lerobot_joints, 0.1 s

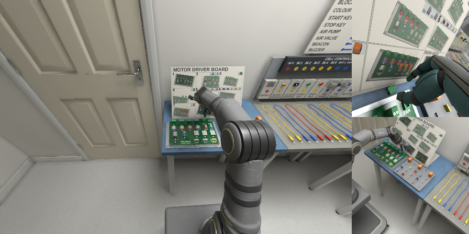R joints 7 23 10 88 -44 50 81, 586 -65 57, 10 4 -99, 58 -82 3, 16, tips 13 19 105, 13 59 105, 6 36 62. Torso joints 370. Base. Camera 23 154 549, 74 -5 -67, -6 -100 0
{"j1.pos": 6.8, "j2.pos": 23.5, "j3.pos": 9.8, "j4.pos": 87.6, "j5.pos": -43.7, "j6.pos": 49.8, "j7.pos": 81.1, "grip.pos": 19, "thumb_x.pos": 12.8, "thumb_y.pos": 19.2, "thumb_z.pos": 104.8, "index_x.pos": 12.7, "index_y.pos": 58.9, "index_z.pos": 105.5, "middle_x.pos": 5.5, "middle_y.pos": 36.1, "middle_z.pos": 61.8, "t1.pos": 370.1, "forward.pos": 0.0, "left.pos": 0.0, "turn_left.pos": 0.0}

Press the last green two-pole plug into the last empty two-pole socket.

{"j1.pos": 2.8, "j2.pos": 26.9, "j3.pos": 7.3, "j4.pos": 83.8, "j5.pos": -45.2, "j6.pos": 56.1, "j7.pos": 93.0, "grip.pos": 20, "thumb_x.pos": 13.1, "thumb_y.pos": 19.6, "thumb_z.pos": 105.0, "index_x.pos": 12.6, "index_y.pos": 58.7, "index_z.pos": 105.4, "middle_x.pos": 5.5, "middle_y.pos": 36.5, "middle_z.pos": 61.0, "t1.pos": 370.1, "forward.pos": 0.1, "left.pos": 0.1, "turn_left.pos": 0.0}
